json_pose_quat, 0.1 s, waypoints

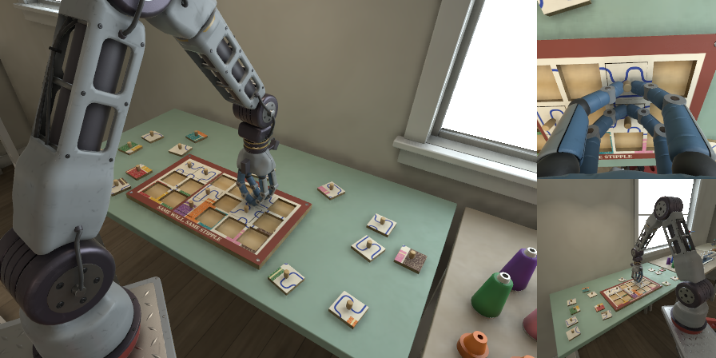R 528 -407 37, -1 0 -100, -84 -55 0, 6, tips 18 -10 147, 18 12 147, -18 5 146, -18 -5 145. Base. Camera -123 -160 604, 74 -32 -59, -39 -92 1
{"arm": {"position": [0.528, -0.407, 0.037], "rotation": [0.001, 0.880, -0.475, -0.003], "gripper": 0.006, "thumb": [0.018, -0.010, 0.147], "index": [0.018, 0.012, 0.147], "middle": [-0.018, 0.005, 0.146], "ring": [-0.018, -0.005, 0.145]}, "base": [0.000, 0.000, 0.000]}

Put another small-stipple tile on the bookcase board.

{"arm": {"position": [0.528, -0.407, 0.036], "rotation": [-0.003, 0.880, -0.475, -0.004], "gripper": 0.000, "thumb": [0.018, -0.010, 0.146], "index": [0.018, 0.011, 0.147], "middle": [-0.018, 0.004, 0.146], "ring": [-0.018, -0.004, 0.145]}, "base": [0.000, 0.000, 0.001]}
